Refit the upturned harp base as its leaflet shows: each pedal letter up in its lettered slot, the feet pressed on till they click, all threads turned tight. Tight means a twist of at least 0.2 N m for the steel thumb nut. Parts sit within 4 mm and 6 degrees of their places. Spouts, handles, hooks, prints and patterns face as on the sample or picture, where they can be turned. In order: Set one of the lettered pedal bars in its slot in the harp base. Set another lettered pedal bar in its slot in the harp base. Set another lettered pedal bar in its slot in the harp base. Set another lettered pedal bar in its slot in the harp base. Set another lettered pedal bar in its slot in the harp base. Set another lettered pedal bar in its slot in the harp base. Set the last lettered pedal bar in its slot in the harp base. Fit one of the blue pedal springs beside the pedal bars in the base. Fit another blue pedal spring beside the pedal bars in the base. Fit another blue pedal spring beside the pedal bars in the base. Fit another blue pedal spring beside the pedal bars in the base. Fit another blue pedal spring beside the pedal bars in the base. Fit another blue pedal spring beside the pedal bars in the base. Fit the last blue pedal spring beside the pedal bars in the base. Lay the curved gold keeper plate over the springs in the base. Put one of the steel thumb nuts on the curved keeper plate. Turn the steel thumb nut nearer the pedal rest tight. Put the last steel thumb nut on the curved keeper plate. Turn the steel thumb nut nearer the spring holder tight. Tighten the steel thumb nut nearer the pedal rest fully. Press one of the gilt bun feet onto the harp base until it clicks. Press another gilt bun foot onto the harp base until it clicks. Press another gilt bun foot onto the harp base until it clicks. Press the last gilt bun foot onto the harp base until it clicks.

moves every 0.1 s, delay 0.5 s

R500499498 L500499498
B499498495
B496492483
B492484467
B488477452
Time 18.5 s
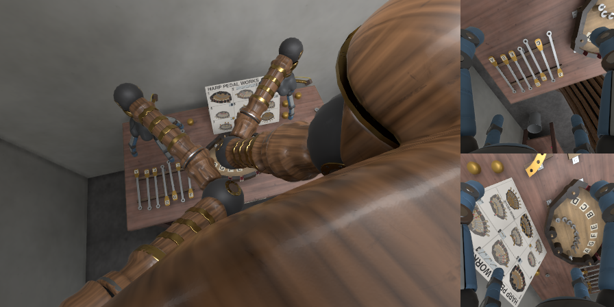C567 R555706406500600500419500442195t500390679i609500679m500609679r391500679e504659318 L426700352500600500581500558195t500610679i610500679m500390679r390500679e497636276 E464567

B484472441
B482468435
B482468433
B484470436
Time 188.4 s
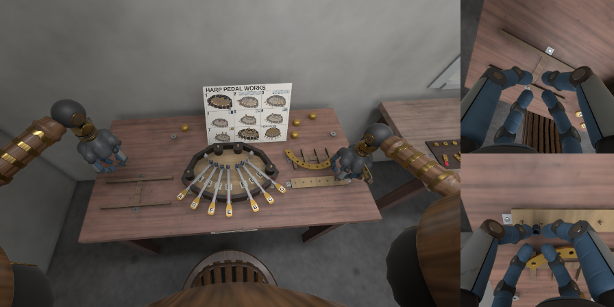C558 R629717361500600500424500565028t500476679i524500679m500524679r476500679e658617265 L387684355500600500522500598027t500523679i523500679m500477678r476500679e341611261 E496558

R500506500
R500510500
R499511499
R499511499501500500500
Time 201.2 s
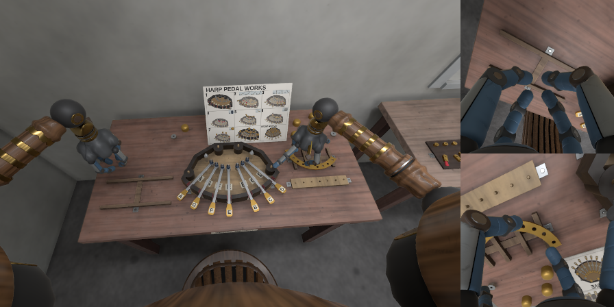C558 R583705376499600497458502591057t500457679i641500662m500534679r354500657e641631291 L387684355500600500522500598027t500523679i523500679m500477678r476500679e342611261 E496558

R512510498500516499500t500503500i506500495m500501500r497500497
R510509498500516499500i505500496
R509509497500515500500i503500497r495500496
R506510498500511500500r497500497
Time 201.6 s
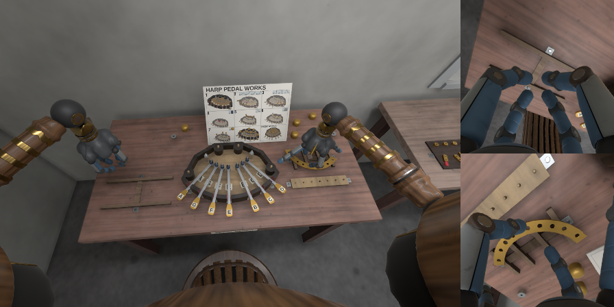C558 R593709376499600496484504599048t500463679i640500663m500531678r356500659e640634285 L387684355500600500522500598027t500523679i523500679m500477678r476500679e342611261 E496558

R504510499500506499500r496500496
R502509499500504499500r498500498
R502508499500503500500
R501505499
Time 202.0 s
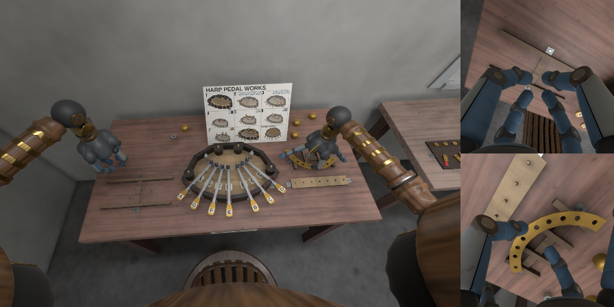C558 R598714375499600496509504600045t500467679i645500659m500531678r358500661e638638281 L387684355500600500522500598027t500523679i523500679m500477678r476500679e342611261 E496558

hold
hold
hold
hold
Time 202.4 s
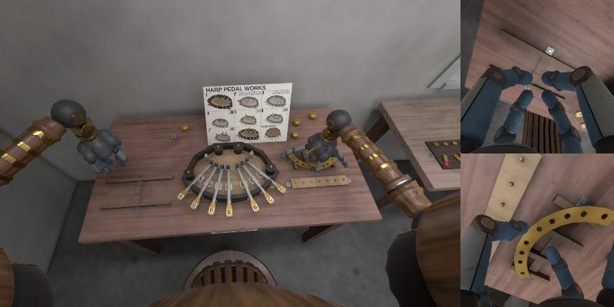C558 R599718375499600496519504598045t500467679i646500658m500532679r354500657e636641280 L387684355500600500522500598027t500523679i523500679m500477678r476500679e342611261 E496558

hold
hold
R499499499
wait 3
R501504499
R502509499500501499500
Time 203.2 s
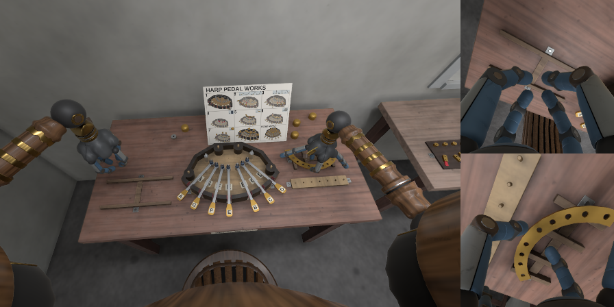C558 R599719375499600496519504598045t500467679i646500658m500532679r354500657e635642279 L387684355500600500522500598027t500523679i523500679m500477678r476500679e342611261 E496558

R502512498
R501513498e498501503
R500512499
R500510499
R500506499
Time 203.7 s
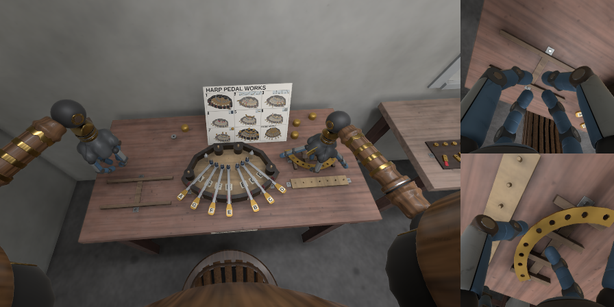C558 R599720375499600496519504598045t500467679i646500658m500532679r354500657e635642280 L387684355500600500522500598027t500523679i523500679m500477678r476500679e342611261 E496558

hold
hold
Rt500502500m500498500
Rt500508500m500492500
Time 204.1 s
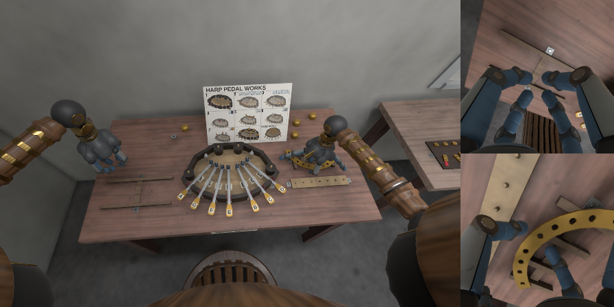C558 R600725375500600496520504598045t500467679i646500658m500532679r354500657e634643280 L387684355500600500522500598027t500523679i523500679m500477678r476500679e342611261 E496558

Rt500512500m500489500
Rt500512500m500488500
Rt500509500m500491500
Rt500505496i498500502m501491494r503500503
Rt500514490i493500506m501477484r507500506
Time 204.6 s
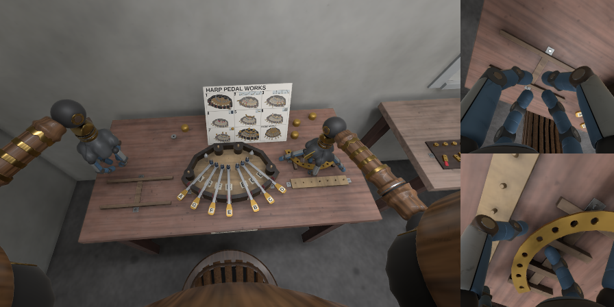C558 R600727375500600496520504598045t500467679i646500658m500532679r354500657e634643280 L387684355500600500522500598027t500523679i523500679m500477678r476500679e342611261 E496558

Rt500523482i492500506m501464472r507500506
Rt500525483i492500506m500463473r508500506
Rt500526483i492500506m500463473r508500506
Ri492500505m500463474r508500506
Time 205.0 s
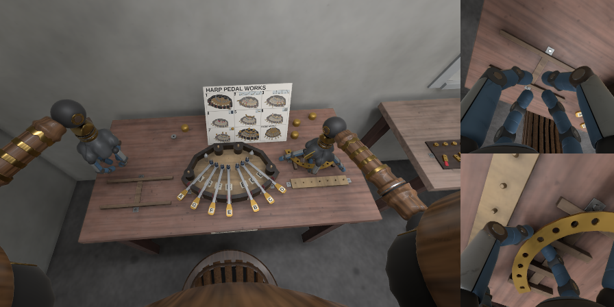C558 R600727375500600496520504598025t500478680i646500658m499523680r354500657e634643280 L387684355500600500522500598027t500523679i523500679m500477678r476500679e342611261 E496558

Rt500523486i492500505m500466477r508500505
Rt500518490i492500505m500473483r508500505
Rt500512494i492500505m500480489r508500505
Rt500513493i492500505r508500505
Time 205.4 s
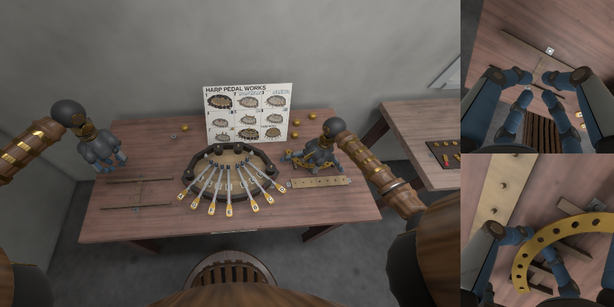C558 R600727375500600496520504598022t500479677i638500664m500521677r361500663e634643279 L387684355500600500522500598027t500523679i523500679m500477678r476500679e342611261 E496558

Ri491500504r509500505
R500497499i493500504r505500503
Ri494500503r503500501
hold
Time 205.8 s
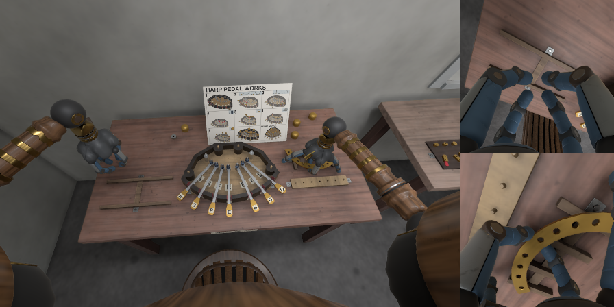C558 R600727375500600496520504598022t500479677i628500670m500521678r371500670e634643279 L387684355500600500522500598027t500523679i523500679m500477678r476500679e342611261 E496558

hold
Rr503500501
hold
hold
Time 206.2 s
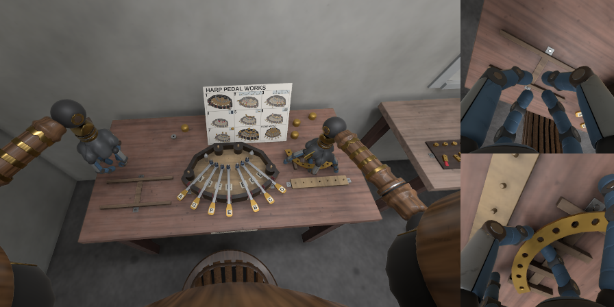C558 R600727375500600496520504598023t500479678i618500676m500521678r380500676e634643279 L387684355500600500522500598027t500523679i523500679m500477678r476500679e342611261 E496558

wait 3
R500495498501500500500
R500491498502500500500
R500488498503500500500
R501487498504500500500t500514492m499476485
R500488498504500499500t500516491i500500499m499471481
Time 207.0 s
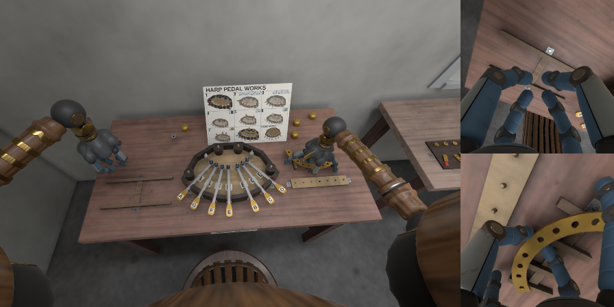C558 R600727375500600496520504598023t500479678i615500677m500521678r384500677e634643279 L387684355500600500522500598027t500523679i523500679m500477678r476500679e342611261 E496558

R500488499503500499500t500518489m500467478
R500491499t500521487m501463474
Rt500523485i501500500m502460470
Rt500524484m502458468
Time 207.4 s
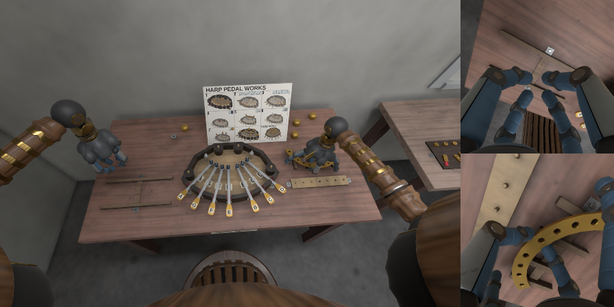C558 R599724374500600499520501598023t500480677i615500677m500523679r384500677e634643277 L387684355500600500522500598027t500523679i523500679m500477678r476500679e342611261 E496558

R500499499501500500500
hold
R500496499
R499489499
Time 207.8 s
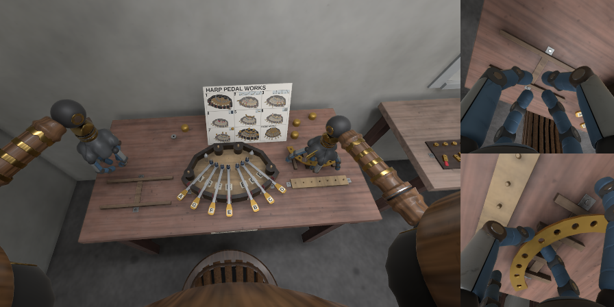C558 R600720374500600502520498598022t500481677i615500677m498522679r384500677e636643275 L387684355500600500522500598027t500523679i523500679m500477678r476500679e342611261 E496558

R496481499501499500500
R486473498501497500500e505494506
R474468496501495500500e503494510
R461470495502495500500e497498513
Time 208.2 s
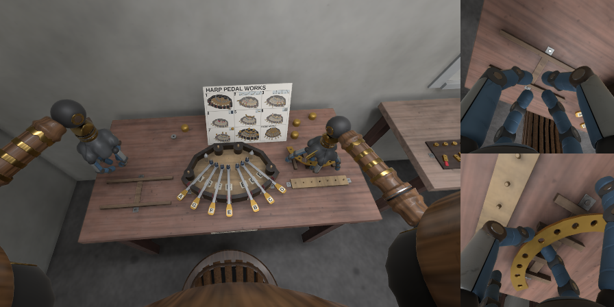C558 R600720374500600502520498598022t500481676i616500677m499522679r384500677e635643275 L387684355500600500522500598027t500523679i523500679m500477678r476500679e342611261 E496558

R453477495502495500500e491502516
R450484494501495500500t500523485m502458467e487505519
R449487494501496500500e484506521
R448490494501496500500e482507522
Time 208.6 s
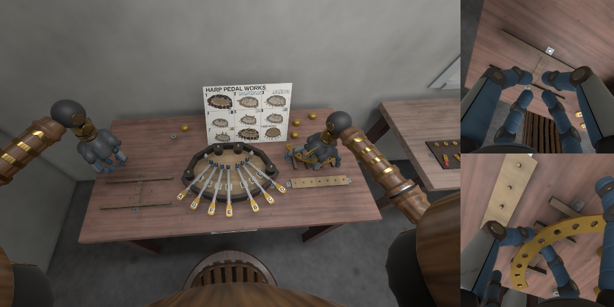C558 R595712374500600503517497598022t500481676i616500677m499522679r384500677e637642275 L387684355500600500522500598027t500523679i523500679m500477678r476500679e341611261 E496558

R448492494501495501500e480507523
R448492494501495501500e479506523
R449491494502496500500e477505524
R449492494502495500500e475505524
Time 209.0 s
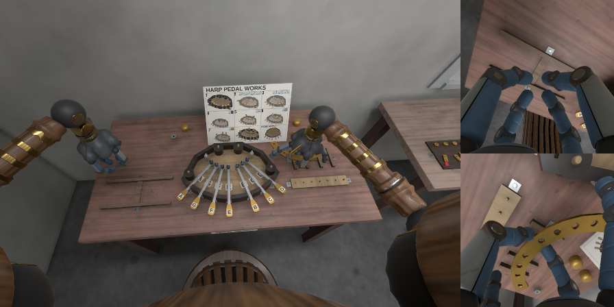C558 R575703372500600505510495599022t500481676i616500677m499522679r384500677e634642281 L387684355500600500522500598027t500523679i523500679m500477678r476500679e342611261 E496558

R448492494502495501500e474505525
R449492494501496501500e472504526
R449492494501496501500e470503526
R448493494502496501500t500522486m501457466e468502525
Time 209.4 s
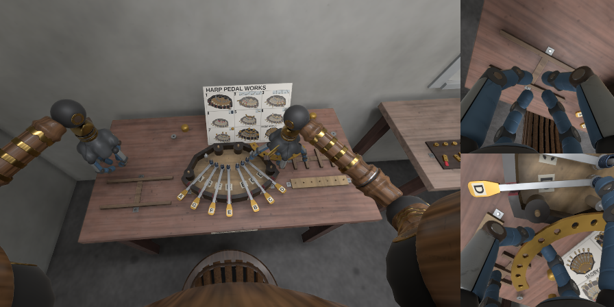C558 R552700370500600506503494600022t500481676i616500677m499522679r384500677e626645291 L387684355500600500522500598027t500523679i523500679m500477678r476500679e342611261 E496558

R449495494502496500500e467501524
R452500494502495500500e468501521
R458506495502495501500e472501516
R474511497e483502508
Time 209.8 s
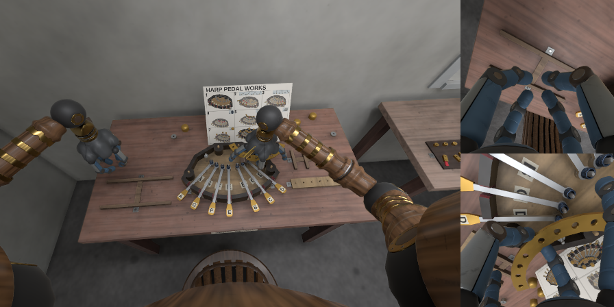C558 R529697368499600507497493600022t500481676i616500677m499522679r384500677e614647302 L387684355500600500522500598027t500523679i523500679m500477678r476500679e342611261 E496558

R490513498501498501500
R499508499
R502501499
hold
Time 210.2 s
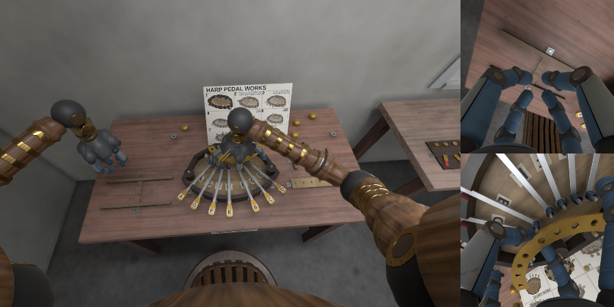C558 R507697366499600508490492599022t500481677i616500677m499522679r384500677e600648312 L387684355500600500522500598027t500523679i523500679m500477678r476500679e342611260 E496558

hold
hold
hold
hold
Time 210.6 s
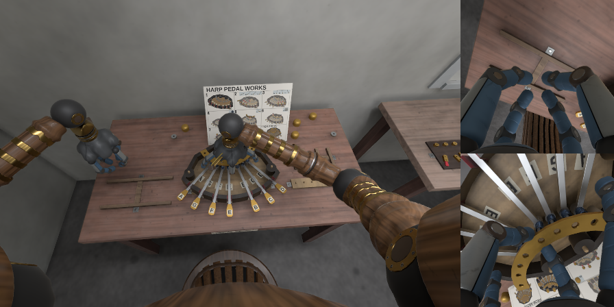C558 R502702365499600508487492599022t500481677i616500677m500522679r384500677e595649314 L387684355500600500522500598027t500523679i523500679m500477678r476500679e342611260 E496558

R502499499
Rt500522487m501457465
hold
hold
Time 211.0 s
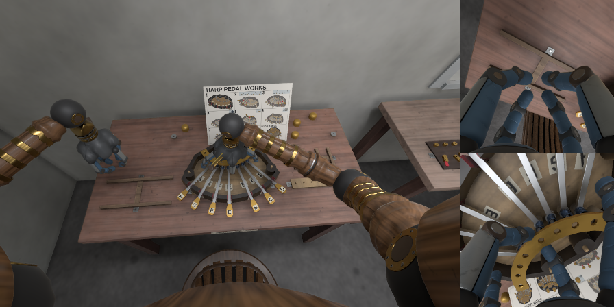C558 R502702365498600508487491599022t500481677i616500677m499522679r384500677e595649313 L387684355500600500522500598027t500523679i523500679m500477678r476500679e342611260 E496558

R501499500500502501500
R502501501499503502500t500524485m501459467
R502503500
R501503500
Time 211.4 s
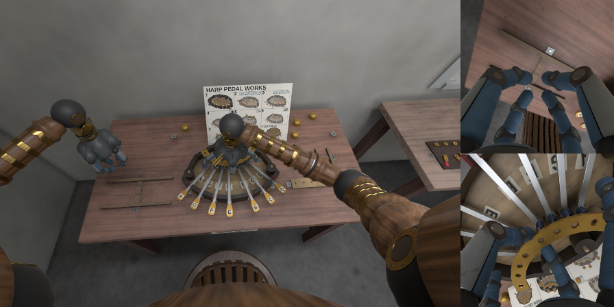C558 R502702365498600509487491599022t500480677i616500677m500522678r384500677e596649313 L387684355500600500522500598027t500523679i523500679m500477678r476500679e342611260 E496558

R501504499
R501504499
R501503499
R501503499
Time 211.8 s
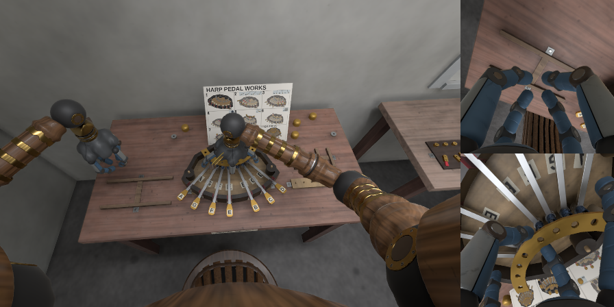C558 R502703366497600507490493599022t500479678i616500677m500521677r384500677e596650312 L387684355500600500522500598027t500523679i523500679m500477678r476500679e342611260 E496558

R501504499
R501504498
R501503498
R501503499
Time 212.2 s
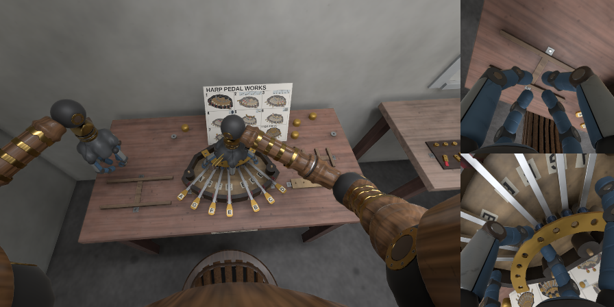C558 R502706366497600507490493599022t500479678i616500677m500521677r384500677e595650312 L387684355500600500522500598027t500523679i523500679m500477678r476500679e342611260 E496558

R501502498500500500500
hold
hold
hold
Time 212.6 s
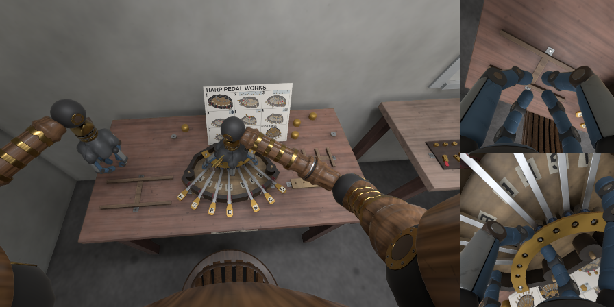C558 R502708366497600507490492599022t500479678i616500677m500521677r384500677e595651311 L387684355500600500522500598027t500523679i523500679m500477678r476500679e342611260 E496558

hold
hold
hold
hold
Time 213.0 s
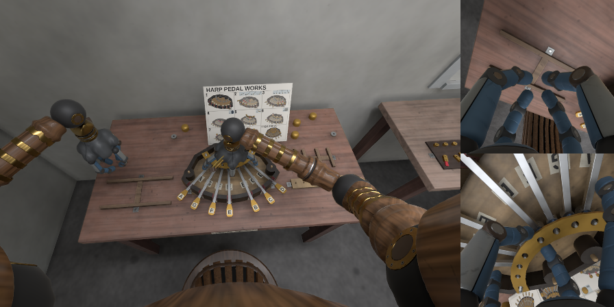C558 R502709366497600507490493599022t500479678i616500677m500521677r384500677e595651310 L387684355500600500522500598027t500523679i523500679m500477678r476500679e342611260 E496558

hold
R501499499500500500500t500518490m500469479
Rt500505497m500490495
Rt500499500m500501500
Rt500499500m500501500
Rt500498500m500501499
Rt500498500m500501499
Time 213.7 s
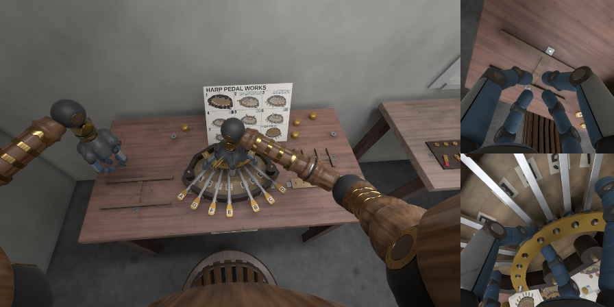C558 R502709366497600507490493599022t500479678i616500677m500521678r384500677e595651310 L387684355500600500522500598027t500523679i523500679m500477678r476500679e342611260 E496558

Rt500496500m500503499
hold
Ri509500496r491500496
Rt500498500i519500490m500502501r481500490
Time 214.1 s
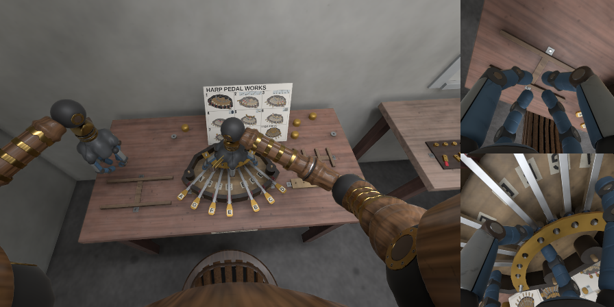C558 R502709366497600507490493599027t500477678i616500677m500524679r384500677e595651311 L387684355500600500522500598027t500523679i523500679m500477678r476500679e342611261 E496558

R501498499i519500489r477500486 L502499500t500504500i504500500m500496500r497500500
R502491499t500499501i515500490m500502501r482500487 L505502506t500508500i508500500m500492500r493500500
R506483499i511500492r490500492e504494506 L510506514500499500500t500507500i507500500
R521481500i510500492r493500494e515493501 L517512525500496500500
R538482502499500500500i507500494r495500496e525493494 L522517533500493500500
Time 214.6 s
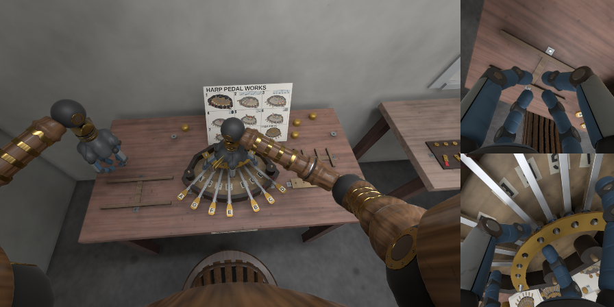C558 R502709366497600507490493599033t500473678i617500676m500526678r382500676e595651311 L387684355500600500522500598027t500523679i523500679m500477678r476500679e342611261 E496558

R549485503e531494488 L525519538500492500500
R552488502499500500500t500499500e532493485 L525519540501491501500
R553489501499500499500i502500498e532492485 L525519540501491501500
R552490501i503500497e531491485 L525519540501491500500
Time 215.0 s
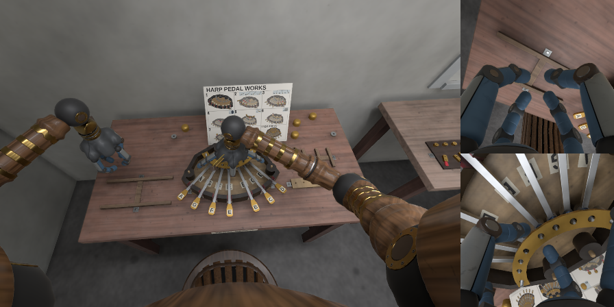C558 R503706366497600507490493599037t500472679i639500664m500528678r359500662e596650312 L389685358500600500521500598040t500530679i529500679m500471678r471500679e344612265 E496558

R552491502498500499500e529490484 L525520540502491500500
R553491502e528489484 L525520541502491501500
R553491502e528488484 L525520540501492501500
R552491502499500499500e526487485 L526520541501493500500
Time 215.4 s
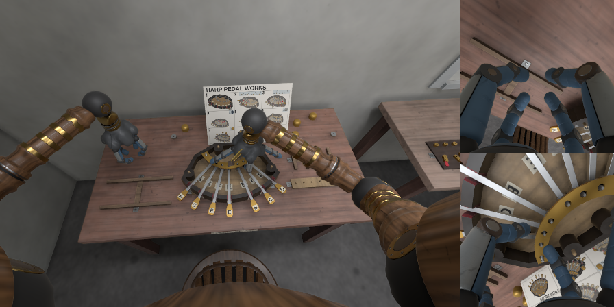C558 R522699367497600506490493599037t500472679i644500660m500528679r354500658e609648305 L399694374500600499509501600043t500531679i531500679m500469678r469500679e352617281 E496558

R552490502498500499500e524486486 L525520541502493500500
R552491502e523486486 L524520540502493501500
R552491502e522486486 L522520537502492501500
R552490502499501499500e521485487 L519520533502491500500
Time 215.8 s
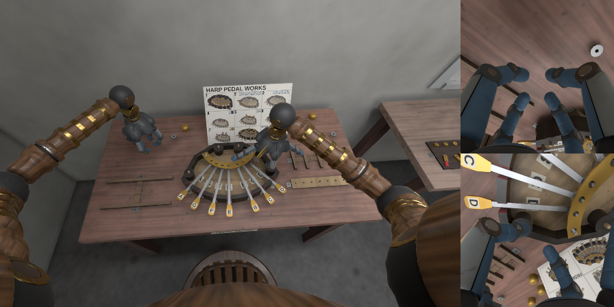C558 R544695368498600505490495599038t500471679i643500660m500528679r354500658e623644297 L409703392500600499496501600043t500531679i531500679m500469678r469500679e365621299 E496558

R551490502 L512517522502493500500
R551491502499500499500 L506513511
R550491501499500499500 L501507503502499501500
R549490501499500499500
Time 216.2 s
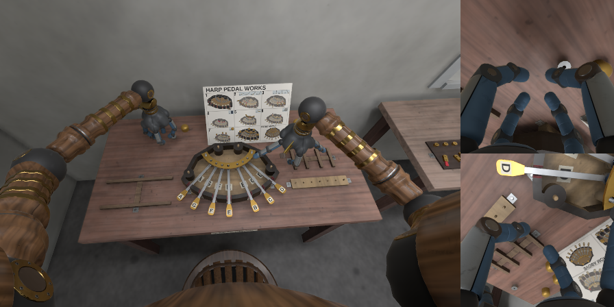C558 R567692369498600503489497599038t500471679i643500660m500528679r354500658e635639288 L420713410500600498485502599043t500531679i531500679m500469678r469500679e381621316 E496558

R547490501499500499500i504500496e515483493
R543491502e514483495
R533494501
R521496500
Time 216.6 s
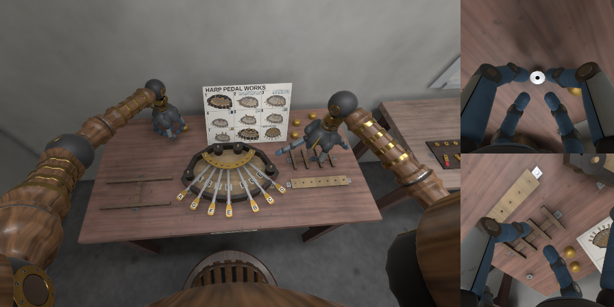C558 R589688370499600502490498599038t500471679i643500660m500528679r354500658e643632280 L426721420500600499476501597043t500531679i531500679m500469678r469500679e395621325 E496558

R509497499
R501498499
hold
hold
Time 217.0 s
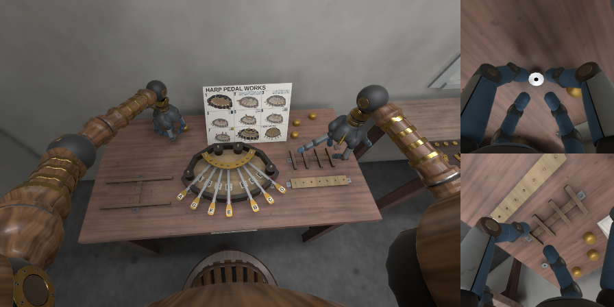C558 R610684371499600500490499599038t500471679i643500660m500528679r354500658e650626275 L426721421500600500475500597043t500531679i531500679m500469678r469500679e395621325 E496558

hold
hold
R498499499 L499499499
R497499498 L498499499
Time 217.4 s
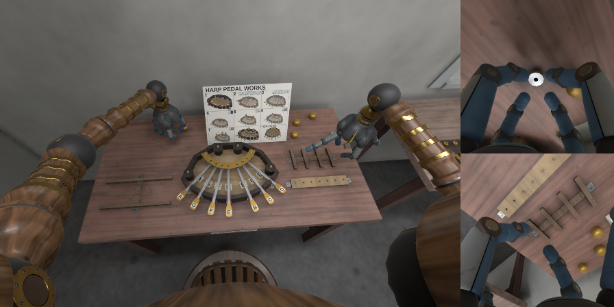C558 R616683372500600500490499599038t500471679i643500660m500528679r354500658e651625273 L425721421500600500475500597043t500531679i531500679m500469678r469500679e395621325 E496558

hold
hold
L499499498
hold
L499502498
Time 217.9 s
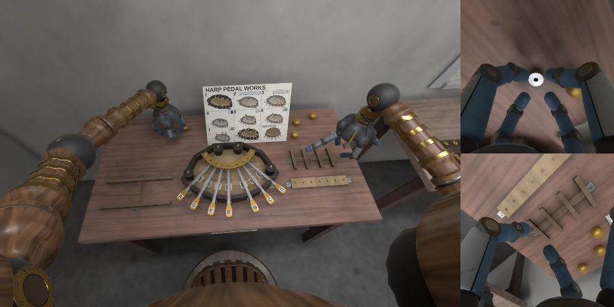C558 R616683372500600501490499599038t500471679i643500660m500528679r354500658e651625273 L425721421500600500475500597043t500531679i531500679m500469678r469500679e395621325 E496558

L499506497500500499500
L500510497
L500511497
L500511498
L499510499
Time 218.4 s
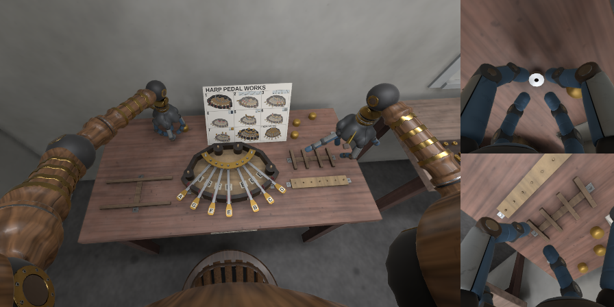C558 R616683372500600500490499599038t500471679i643500660m500528679r354500658e651625273 L425721421500600500475500597043t500531679i531500679m500469678r469500679e395621325 E496558

L499506499
hold
R499498499
hold
